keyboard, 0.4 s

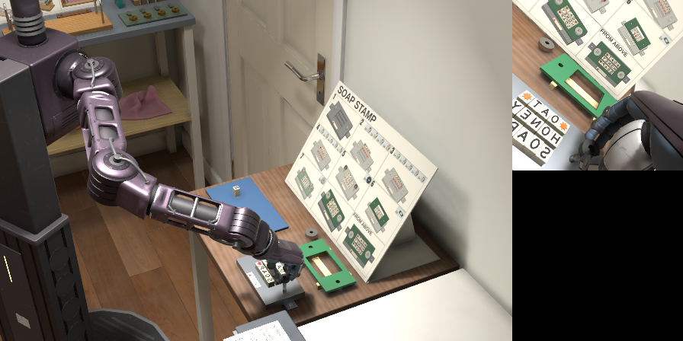R 32 1078 1159, 0 100 1, 91 0 41, 14, tips 12 25 104, 20 52 105, 5 52 105, -9 36 47, -18 35 43. Base. Camera 1140, -1 57 82, 100 3 0

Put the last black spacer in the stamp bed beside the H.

> f3 x14
